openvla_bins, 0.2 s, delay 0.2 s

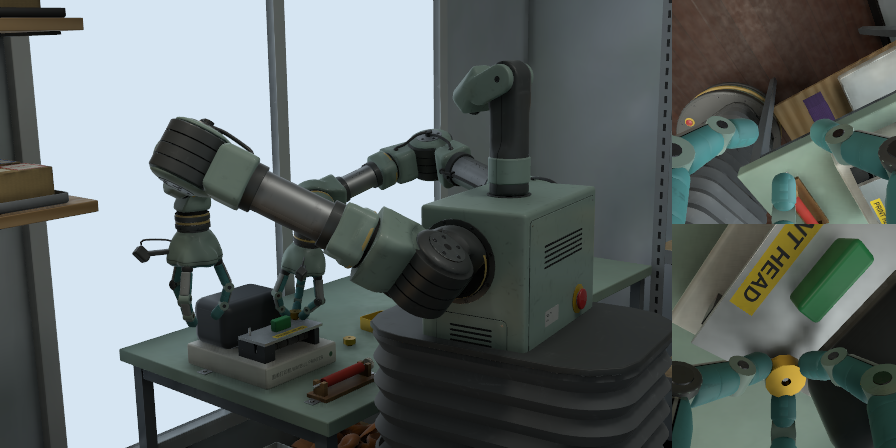R -84 181 1874, -17 95 28, -84 -28 47, 22, tips 0 -18 144, 16 11 146, -17 9 146. L -238 155 1562, 3 98 21, -75 -12 66, 42, tips 0 29 147, 25 -14 147, -25 -14 147. Base. Camera 658, -3 -98 -20

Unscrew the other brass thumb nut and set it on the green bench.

128 128 128 128 128 128 43 128 119 131 140 137 135 115 135 134 128 128 128 128 128 128 75 128 128 128 128 128 128 128 128 128 128 128 128
